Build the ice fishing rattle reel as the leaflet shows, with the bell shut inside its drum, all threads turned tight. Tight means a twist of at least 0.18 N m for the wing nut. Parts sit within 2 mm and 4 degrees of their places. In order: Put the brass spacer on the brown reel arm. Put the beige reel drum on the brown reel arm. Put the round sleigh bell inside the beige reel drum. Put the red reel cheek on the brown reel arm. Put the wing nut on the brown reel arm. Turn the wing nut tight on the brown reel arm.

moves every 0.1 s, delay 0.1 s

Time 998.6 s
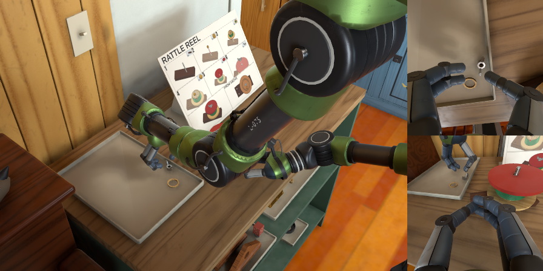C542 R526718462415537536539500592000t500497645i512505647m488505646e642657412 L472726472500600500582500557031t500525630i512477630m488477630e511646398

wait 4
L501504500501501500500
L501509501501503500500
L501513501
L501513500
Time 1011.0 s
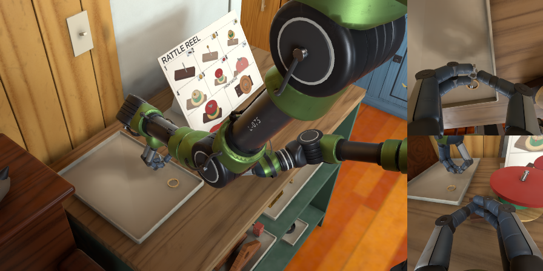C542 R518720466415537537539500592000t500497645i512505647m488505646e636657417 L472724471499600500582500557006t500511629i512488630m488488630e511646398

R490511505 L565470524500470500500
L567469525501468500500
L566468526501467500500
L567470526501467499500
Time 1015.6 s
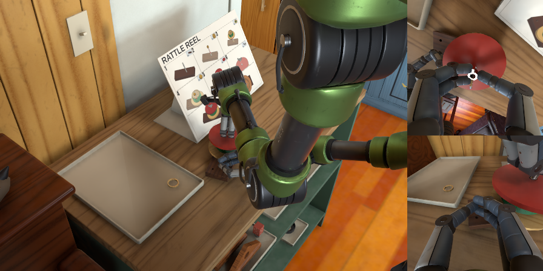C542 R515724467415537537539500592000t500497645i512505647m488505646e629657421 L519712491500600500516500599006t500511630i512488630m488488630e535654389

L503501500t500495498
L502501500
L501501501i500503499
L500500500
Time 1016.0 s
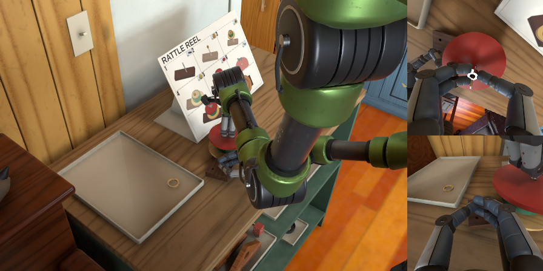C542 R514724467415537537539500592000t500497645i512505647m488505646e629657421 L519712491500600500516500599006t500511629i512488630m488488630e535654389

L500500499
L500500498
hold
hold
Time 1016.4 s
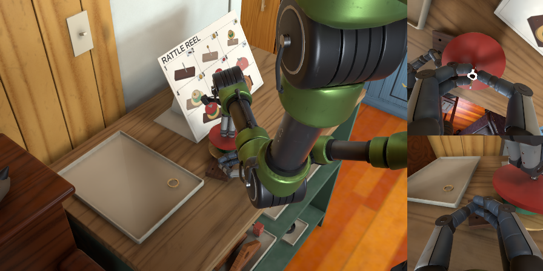C542 R515724467415537537539500592000t500497645i512505647m488505646e629657421 L519712491500600500516500599006t500511630i512488630m488488630e535654389

hold
L500500499
L499500500
L498501499
L498500497
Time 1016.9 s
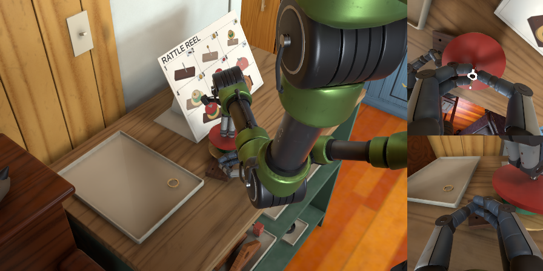C542 R515724467415537537539500592000t500497645i512505647m488505646e629657421 L519712491500600500516500599006t500511630i512489630m488488630e535654389

L499500496
L502499496500500501500
L504500497
L505500498
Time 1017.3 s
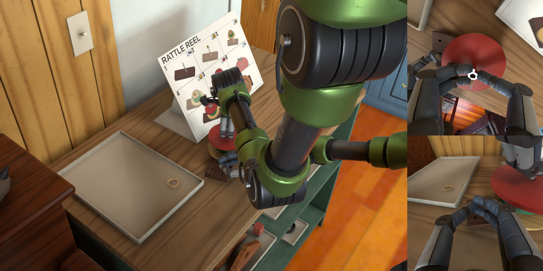C542 R515724467415537537539500592000t500497645i512505647m488505646e629657421 L518712491500600500516500599006t500511630i512489630m488488630e535654389

L505501500
L504501502
L502501503
L499500504
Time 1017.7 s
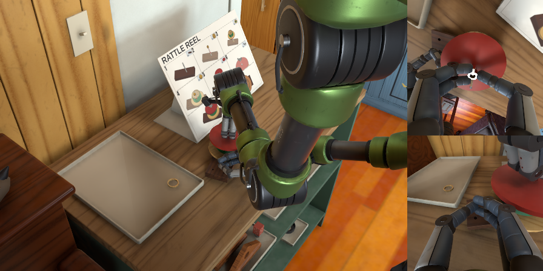C542 R515724467415537537539500592000t500497645i512505647m488505646e629657421 L520713491500600500516500599006t500511630i512488630m488488630e535654389

L498500502
L498499499
L499499497500500500500
hold
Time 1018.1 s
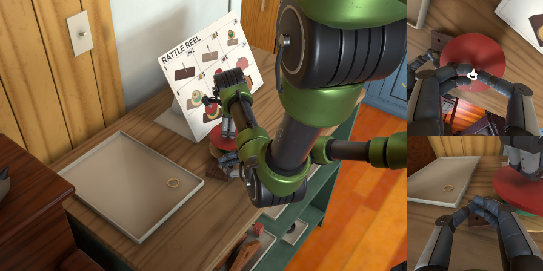C542 R515724467415537537539500592000t500497645i512505647m488505646e629657421 L519713491500600500516500599006t500511630i512488630m488487630e535654389

L500500498
hold
hold
hold
L500492499
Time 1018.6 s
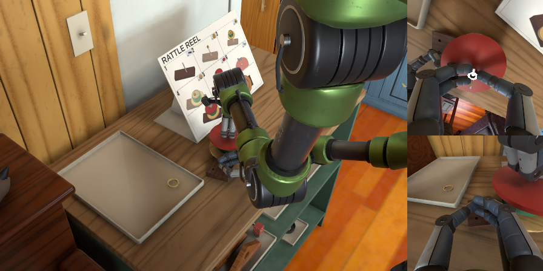C542 R515724467415537537539500592000t500497645i512505647m488505646e629657421 L519713491500600500516501599006t500511630i512489630m488487630e535654389

L500486499
L500485499
hold
hold
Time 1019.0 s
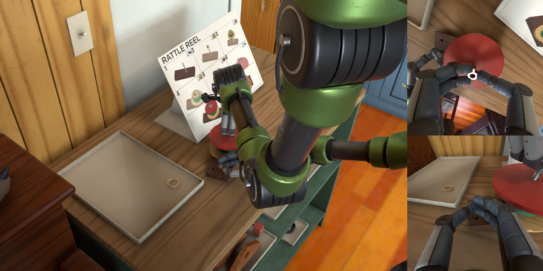C542 R515724467415537537539500592000t500497645i512505647m488505646e629657421 L519710491500600500516500599006t500511630i512489630m488487630e535654389

hold
hold
Lt500495496
hold
hold
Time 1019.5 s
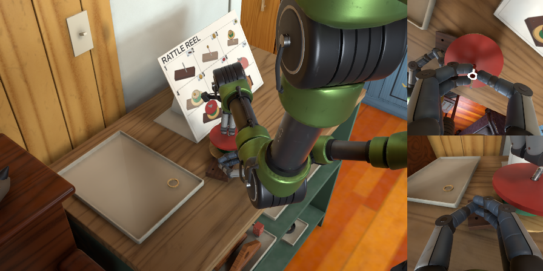C542 R515724467415537537539500592000t500497645i512505647m488505646e629657421 L519709491500600500516501599006t500511629i512489630m488487630e535654389

L501500499
L501502499
L502504499
L502506499501500500500
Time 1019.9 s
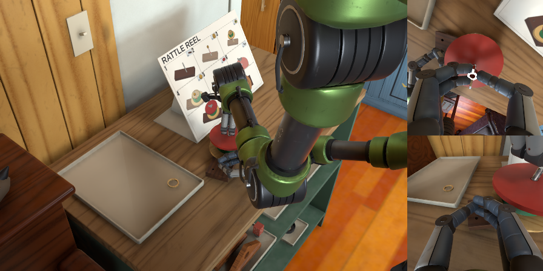C542 R515724467415537537539500592000t500497645i512505647m488505646e629657421 L519709491500600500516501599005t500511629i512489630m488487630e535654389

L502506499
L501507499
L500507498
L500507498
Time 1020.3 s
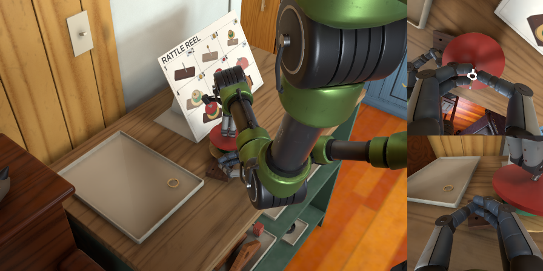C542 R515724467415537537539500592000t500497645i512505647m488505646e629657421 L520712491500600500516500599005t500511629i512489630m488487630e535654389

L500507499
L501505499
L501503499
hold
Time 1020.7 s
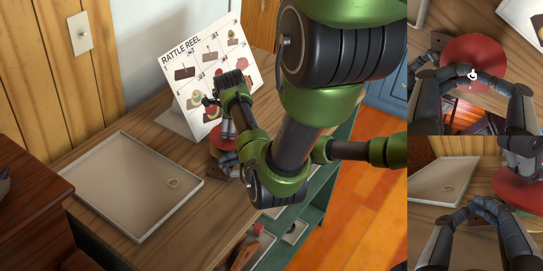C542 R515724467415537537539500592000t500497645i512505647m488505646e629657421 L519714491500600500516500599006t500511629i512489630m488487630e535654389

hold
hold
hold
hold
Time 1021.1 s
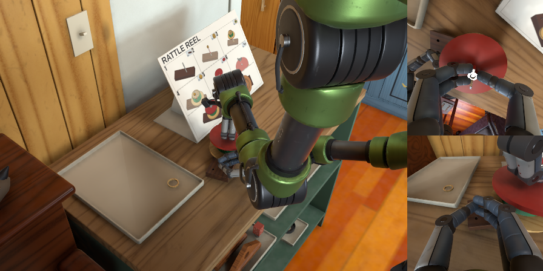C542 R515724467415537537539500592000t500497645i512505647m488505646e629657421 L519714491500600500516500599006t500511629i512489630m488488629e535654389

hold
Lt500496499
R501502499
R501505499
R501508499 Lt500495497
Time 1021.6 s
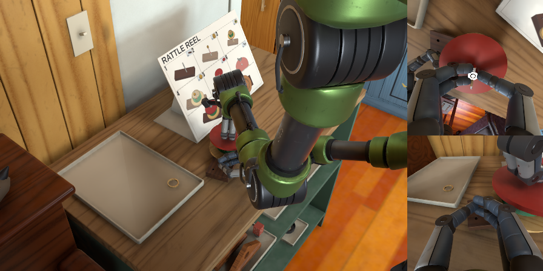C542 R515724467415537537539500592000t500497645i512505647m488505646e629657421 L519714491500600500516500599006t500511630i512489630m488488629e535654389

R500508499
R500508499
R500506499
R501506499
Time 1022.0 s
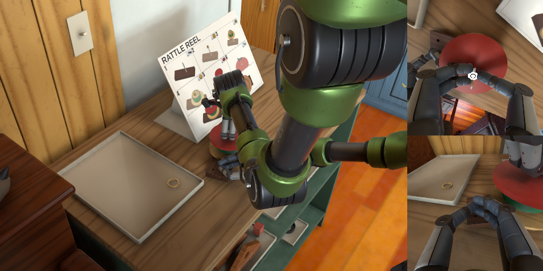C542 R515726467415537537539500592000t500497645i512505647m488505646e627656422 L519714491500600500516500599006t500511630i512489630m488488629e535654389

hold
hold
hold
hold
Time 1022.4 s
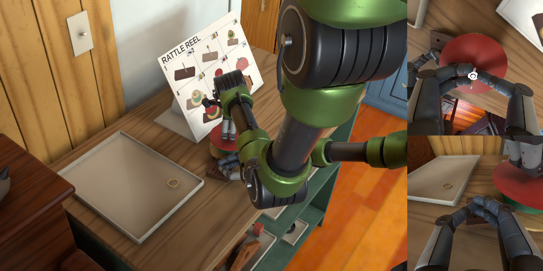C542 R514726468414536537539499592000t500497645i512505647m488504646e627656423 L520714491500600500516500599006t500511630i512489630m488488629e535654389

R501506498 L500498498t500496498i500501499m500503500
R501508498 L500496496500500499500t500499499i500501500m500501500
R501510498 L500492496t500501500i500499500m500499500
R501512498 L499487496t500502500i500498500m500498500
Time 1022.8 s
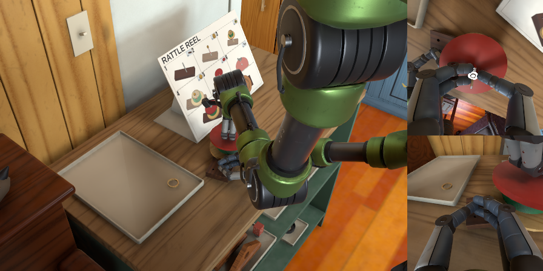C542 R514726468414536537539499592000t500497645i512505647m488504645e627656423 L520714491500600500516500599007t500512630i512489630m488488630e535654389

L499483495500500500500t500502499i500496500m500496500
R501513497t500501499m500500501 L498482493t500503499i500495500m500495500
L497487491t500512499i500488500m500488500
L497493489t500519502i500481503m500480506
